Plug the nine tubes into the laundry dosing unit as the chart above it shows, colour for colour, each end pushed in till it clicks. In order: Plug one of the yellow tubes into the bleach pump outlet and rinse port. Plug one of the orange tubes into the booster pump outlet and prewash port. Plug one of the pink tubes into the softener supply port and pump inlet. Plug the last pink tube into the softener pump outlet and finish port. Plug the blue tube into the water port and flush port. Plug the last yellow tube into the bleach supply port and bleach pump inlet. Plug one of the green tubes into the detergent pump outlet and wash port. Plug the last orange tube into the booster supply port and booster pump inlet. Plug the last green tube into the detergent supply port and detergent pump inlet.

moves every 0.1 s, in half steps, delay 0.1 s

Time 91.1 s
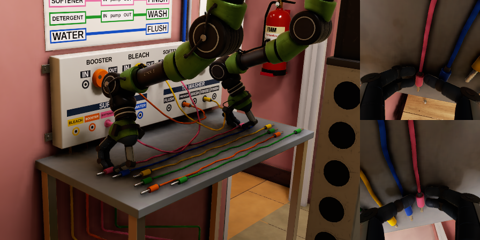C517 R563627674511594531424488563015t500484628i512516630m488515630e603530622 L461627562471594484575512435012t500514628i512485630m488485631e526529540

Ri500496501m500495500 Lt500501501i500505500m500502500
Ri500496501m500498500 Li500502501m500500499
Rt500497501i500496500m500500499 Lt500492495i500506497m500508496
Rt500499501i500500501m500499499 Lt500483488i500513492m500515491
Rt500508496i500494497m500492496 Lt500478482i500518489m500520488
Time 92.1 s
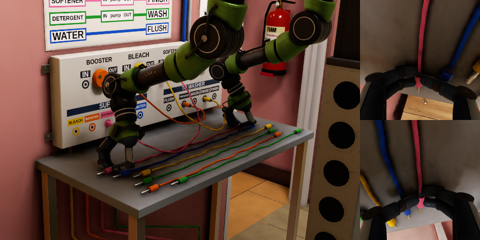C517 R562627674511594531424488563004t500490625i512511629m488512631e603530622 L461627562470594484575513435004t500509625i512488629m488486631e527530539

R498472494 L508468502506502508500
R498456494502498502500t500516489i500485491m500482488 L511448511507504510500t500484489i500515491m500518489
R498446496502492502500t500512493i500488493m500485491 L519430519507510512500t500487492i500512493m500515491
R498442502502486502500 L527418529509516512500
R498444508500476500500 L532408544509526512500t500485490i500514492m500517490
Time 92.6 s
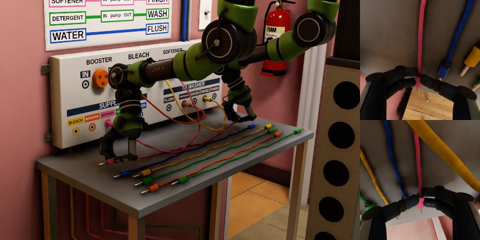C517 R562619673509594532422487561004t500490626i512511630m488512631e607531618 L463617564463592490571521433004t500509626i512489630m488486631e538532532

R497446514500470500500 L535404554509532512500t500483488i500516490m500519488
R499450516500466500500 L539402560509538514500t500482486i500517489m500521487
R499450518502464500500 L541402560511538515500
R501452518500462500500 L541402560511538515500
R501452518500462498500 L541406562509538512500
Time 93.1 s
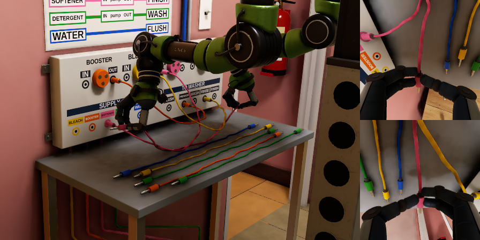C517 R561607677501594533410486540004t500490626i512511630m488512631e612532614 L471595577453588508549533419004t500509626i512489630m488486632e548532523

R501454520500462498500 L547418568509540510500
R501458522500462496500 L550432577508540508500
R499466528500462498500 L558454587506540504500
R496476534498462498500 L561468593502538502500t500483487m500520487
R494488542498462498500 L565480597502538502500t500485490i500514491m500517489
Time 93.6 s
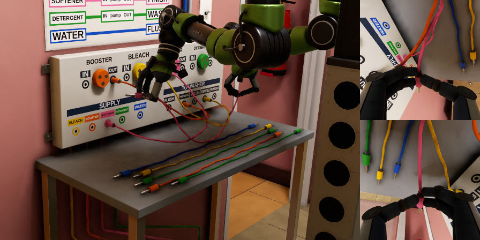C517 R560598682492595531401488512004t500490626i512511630m488512631e614532613 L482579595453584528520541411004t500509626i512489630m488486632e548532521

R494496548498462498500 L567484599504538502500t500486491i500513492m500516490
R494502548500462498500 L569486600504540502500
R494504548500462498500 L569486600502540502500t500484489i500515491m500518489
R494506548500462498500 L569484600498538502500
R492506546500462500500 L567484599494538500500t500486491i500513492m500516490
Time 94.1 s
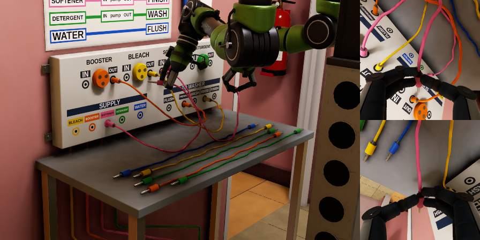C517 R559598693485595526402490482004t500490626i512511630m488512631e611532616 L497576618462583541492541409004t500509626i512489630m488486632e544532530

R492510540500462500500 L567484601492538500500
R494512532500462500500 L567486601492540502500t500487492
R493516522500462498500 L569484602492538502500
R493520514500462500500 L567484599492538504500
R492524508500462500500 L565484597490538503500
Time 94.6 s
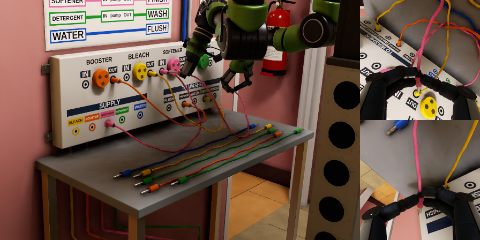C517 R556601701479596520412490454004t500490626i512511630m488512631e610531618 L513573641474585545465535413004t500509626i512489630m488486632e543530548

R494526506500462500500 L559488595488540503500
R494524506500462500500 L546496586484538503500
R494524506500462500500 L526506575480538503500
R492522506500466500500 L503516556478534503500
R492520506500470500500 L486522541476532503500t500486491
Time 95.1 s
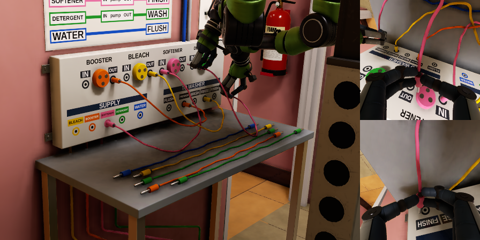C517 R555607703474596512430490430004t500490626i512511630m488512631e610531619 L523572662484590540439523424004t500509626i512489630m488486632e544523568

R494512504500478500500 L481520523476524503500t500484488i500515490m500518488
R498508500500486500500 L485512513476516501500t500487491i500513492m500516490
R500502498500492500500 L492504504t500487492
L498500500492502500500
hold
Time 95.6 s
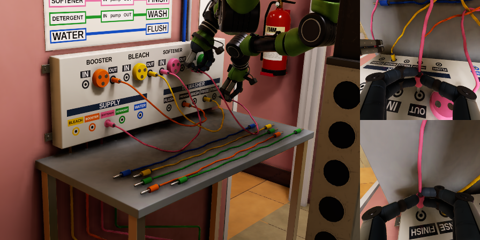C517 R554610704473596508440489421004t500490626i512511630m488512631e610531620 L521576667488596527428511431004t500509626i512489630m488486632e543518577

R500498496
hold
hold
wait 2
R498498496 L498498496
hold
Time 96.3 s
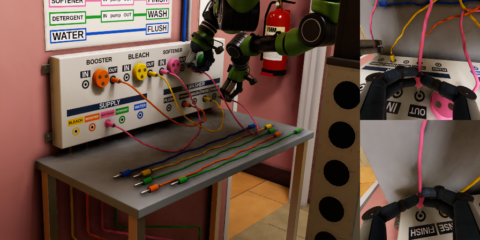C517 R554610704473596508440489420004t500490626i512511630m488512631e610531620 L521576667488596526429510431004t500509626i512489630m488486632e543518578

hold
R500498498
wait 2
R500498498
R498498500 L498498500500498500500
R496498502500498500500 L494498502
R494498504500496500500 L490498503500496500500
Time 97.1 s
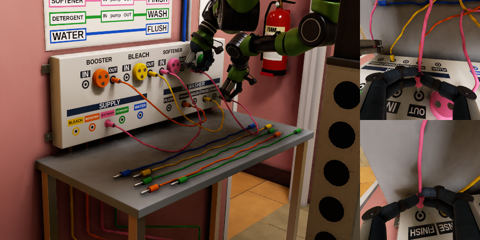C517 R553610704473596508441489420004t500490626i512511630m488512631e610531620 L520576667488596526429510430004t500509626i512489630m488486632e542517578

R490498507 L486498505
R485498511 L484498509
R481498515 L481498513
R479498515 L481498515
R479498515 L481498515
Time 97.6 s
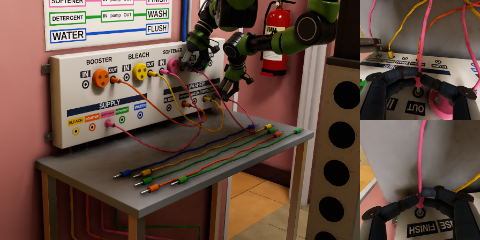C517 R550610707473596507442489420004t500490626i512511630m488512631e607530624 L516576670488596526430510429004t500509626i512489630m488486632e541515582

R479496515 L481498513
R475494515t500514491i500487492m500484490 L477496515500498500500
R469492520t500516489i500485490m500482488 L471492521502496500500t500485490i500514491m500517489
R463492524t500518487i500483489m500481487 L467494524500494498500t500483488i500516490m500519488
R461492524t500518486m500480486 L463492526t500481485i500518488m500521486
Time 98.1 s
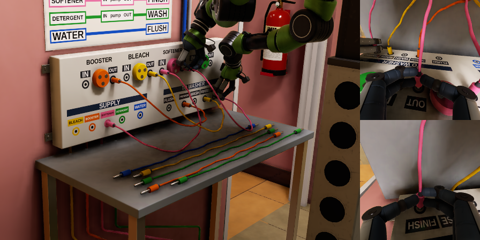C517 R547610709473596507441489420004t500490625i512511630m488512631e603529628 L514576672488596525431510429004t500509626i512488630m488486632e539511586

R455488528 L456490532502494500500
R448488533 L454488534502494500500
R448486531 L456488532
R457486524
R469488516 L469490522506494502500
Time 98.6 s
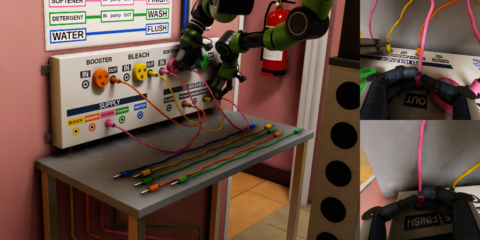C517 R545610711474596506441489420004t500489626i512510630m488512631e600528632 L512576674489597523432509427004t500508626i512489631m488486632e537508590

R481492511 L479492515
R490494505 L488496507
R496496502 L494498502
R496498500 L494498502
hold
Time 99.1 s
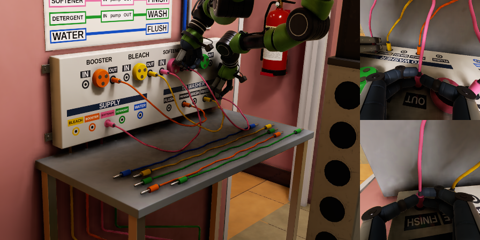C517 R545610711473596507441489420004t500490625i512511630m488512631e602529629 L512576674488596525433510426004t500508626i512489631m488486632e538510587

hold
Rm500480487 L490498502502498500500t500482486
Rt500513492i500488492m500486491 L492498502504498500500t500488491i500512491m500516490
Rt500501499i500499497m500498496 L492498502506498500500t500501500i500501497m500504496
Rt500491504i500507500m500506499 L492498502506498500500t500511504i500493500m500496499
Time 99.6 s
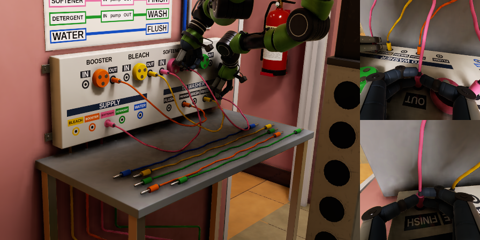C517 R545610711473596507441489420005t500489625i512511630m488512631e602529629 L512576674487596526433511427004t500508625i512488630m488486631e539511587

Rt500490504i500509500m500508499 L494494500508498500500t500513504i500492500m500495499
R498496500t500489504i500509501m500508501 L498492496510498500500t500511504i500495501m500496500
R504490496t500495502i500504501m500504501 L500480490512498501500t500511503i500495500m500496500
R508478494t500498500 L499468482516498501500t500510503i500498500m500498500
R512466491502502500500m500501500 L498458466520494501500t500508502
